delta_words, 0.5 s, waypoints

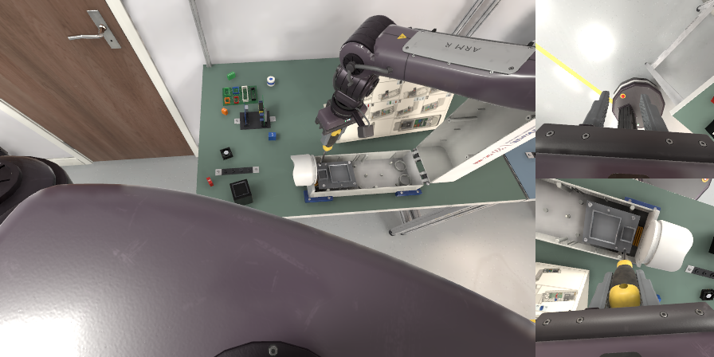R 179 551 370, 0 100 0, -91 0 -41, 31. L -485 547 174, 0 100 -1, 76 0 64, 44. Base. Head 20 66. Camera 1601, 0 91 40, 100 0 0

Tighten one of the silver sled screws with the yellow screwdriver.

R left 1 near 2 ccw 63 close 31 L right 0 B500500500
